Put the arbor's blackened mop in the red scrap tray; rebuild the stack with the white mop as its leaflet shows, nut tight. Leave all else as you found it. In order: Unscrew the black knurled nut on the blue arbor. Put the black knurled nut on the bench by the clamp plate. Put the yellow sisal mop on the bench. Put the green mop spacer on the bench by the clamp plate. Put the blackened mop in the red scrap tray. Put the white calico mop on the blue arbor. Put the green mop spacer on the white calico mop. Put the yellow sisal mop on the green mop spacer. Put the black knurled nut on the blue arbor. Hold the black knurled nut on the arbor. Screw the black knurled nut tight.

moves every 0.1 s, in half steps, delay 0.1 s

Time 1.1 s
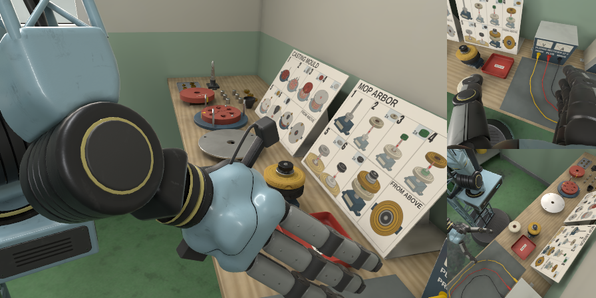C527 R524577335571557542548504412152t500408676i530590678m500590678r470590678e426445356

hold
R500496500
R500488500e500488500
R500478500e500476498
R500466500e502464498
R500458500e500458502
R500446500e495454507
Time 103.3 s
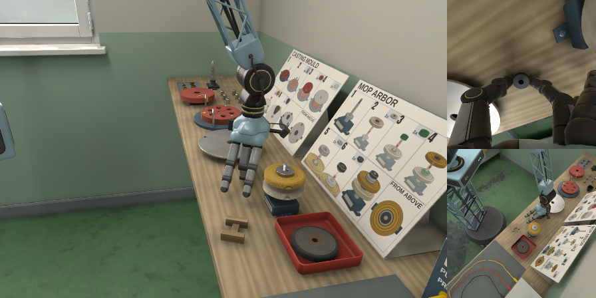C527 R521629460500600500466500406030t500471676i530622659m500524677r470621661e465460441

R500496500i500492506m500487496r500491507
R500478500t500510497i500492506m500486496r500492506
R500456500i500492506r500492505
R500424500i500492505r500492505
R498404499i500492505r500493504
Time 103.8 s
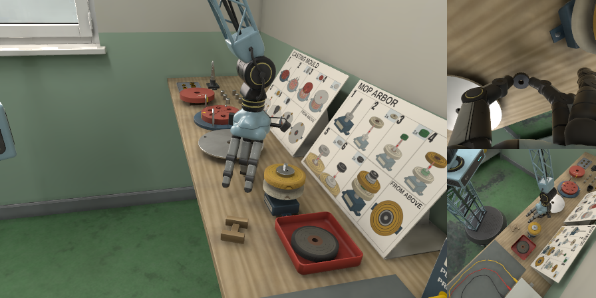C527 R521621460500600500466500406029t500472675i530610668m500524678r470608670e461454440

R500396500i500492505r500492504e457428476
R498404499i500492505r500493504
R501424498i500492504r500494503
R501448498500496500500r500494503
R501464498500474500500
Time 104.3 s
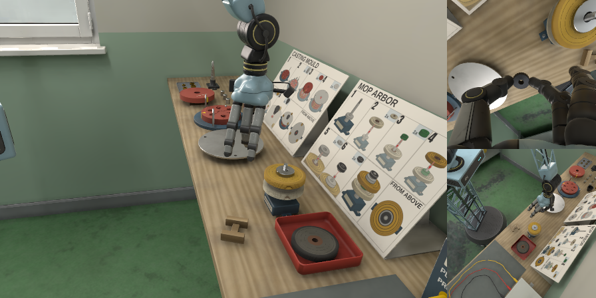C527 R521600460501600501467501406029t500472675i530598675m500524678r470598675e452440435

R505470493500448500500i500496501
R506476489500422500500
R510480484500404500500
R510484482499394502500
R511486481499394502500e537486439
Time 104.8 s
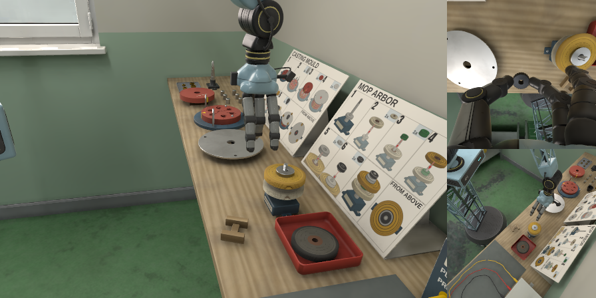C527 R522594457500600500536500407029t500472675i530594676m500524678r470596676e457435424

R512490479500394500500e537490437
R512492477502394501500e535492436
R512496477502394501500e537496439
R512496477500394500500e537500439
R512498477500394500500
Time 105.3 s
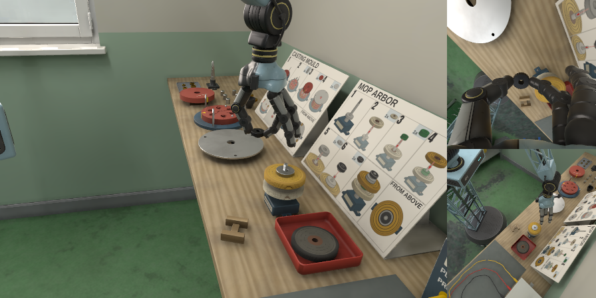C527 R525592452500600500597500476029t500472675i530594676m500524678r470596676e466433408

R511500476500394500500
R512500477502394501500
R512500477502396501500
R512498477500398500500
R512500479500398500500
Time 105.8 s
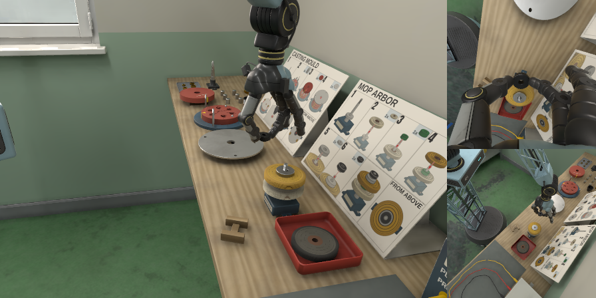C527 R529592446500600501576499565029t500472675i530594676m500524678r470596676e474435393

R512500479500398500500e533516437
R512500477499400502500e532518435
R512500477500402500500e528518438
R512500479500402500500e525520441
R511500481500402500500e525520441
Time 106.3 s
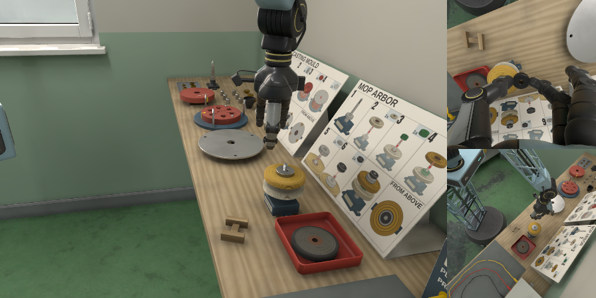C527 R532592440500600500496500600029t500472675i530594676m500524678r470596676e482439377

R512500479500404500500e525522441
R512500479500404500500e523524442
R510500478500406500500e522526444
R511498481500406500500e520526443
R511500481500406500500
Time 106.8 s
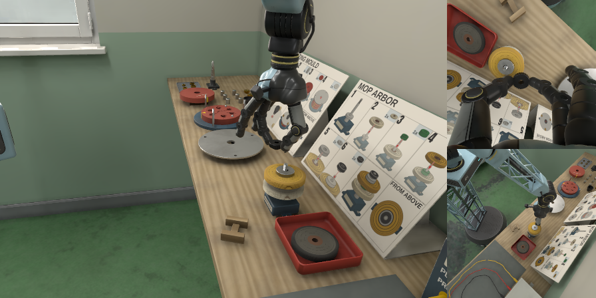C527 R535592435500600500421500561029t500472675i530594676m500524678r470596676e488445362

R511500481500406500500
R511500481500408500500
R509500480500410500500
R509502480500410500500e514534448
R510502482500410500500e514538448
